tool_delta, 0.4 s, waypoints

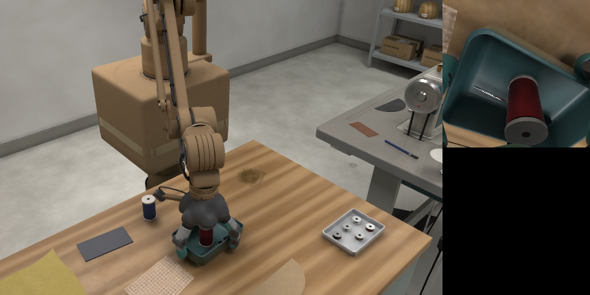R -26 673 711, 0 100 0, 69 0 72, 110, tips 0 -64 120, 57 33 120, -57 33 120. Camera 706, 1 53 85, 100 -2 0

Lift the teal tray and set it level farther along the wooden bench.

R500500500500500501482t500508501i486493501m514493502
